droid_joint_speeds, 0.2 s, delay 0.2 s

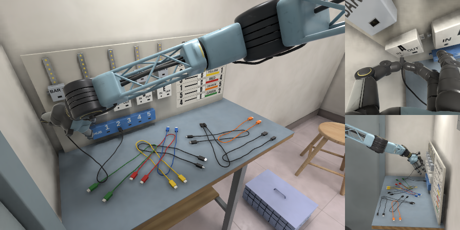R joints -2 110 77 80 17 -49 28, 766 635 158, 65 49 -59, 17 -84 -52, 3, tips 0 -15 158, 30 95 177, 0 12 161, -30 94 177. Torso joints 773. Camera 147 392 505, 83 -22 -51, -27 -96 -3

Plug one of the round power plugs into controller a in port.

[0.02, 0.01, -0.01, 0.08, -0.03, -0.06, 0.03, 1.00, 0.000, 0.000, 0.000, 0.000, 0.000, 0.000, 0.000, 0.000, 0.000, 0.000, 0.000, 0.000, 0.000]
